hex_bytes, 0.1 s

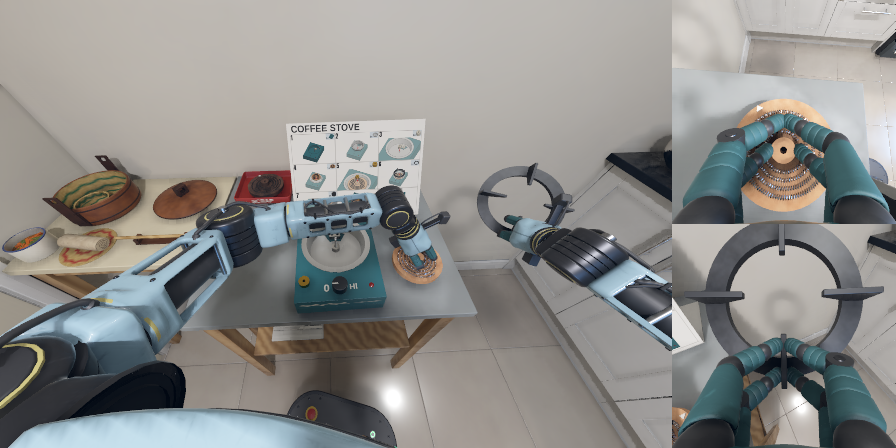R 437 411 353, 32 58 75, 92 0 -39, 0, tips 19 -8 131, 19 7 130, -19 8 130, -19 -7 130. L 232 494 336, 55 83 7, 12 0 -99, 0, tips 19 5 130, 19 -5 130, -19 -18 130, -19 18 130. Base. Head 14 48. Camera 559, 0 75 67, 100 0 0

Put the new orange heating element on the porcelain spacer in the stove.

800800800800800800FF280080080080080080080080080080080080086A80375F800800800FFF800800800800800800800800800800800800800800800800800
